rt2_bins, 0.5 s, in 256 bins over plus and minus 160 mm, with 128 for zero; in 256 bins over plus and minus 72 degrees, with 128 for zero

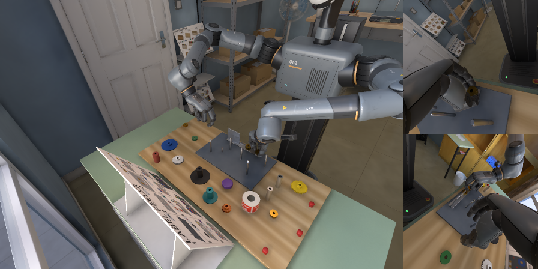R 527 -246 134, 0 0 -100, -15 99 0, 45, tips 17 16 124, 26 78 125, 6 78 124, -13 41 66. L 451 -1 47, 0 0 -100, 67 74 1, 23, tips 17 -27 123, 25 -67 125, 6 -66 124, -13 -40 66. Base. Camera 1032 287 662, -52 -57 -64, -70 71 -6

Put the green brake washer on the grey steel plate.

0 128 128 128 128 128 128 134 128 128 128 128 128 128 128 128 128 128 128 128 128 128 128 128 128 100 246 130 112 123 127 137 125 128 135 125 128 128 126 128 128 128
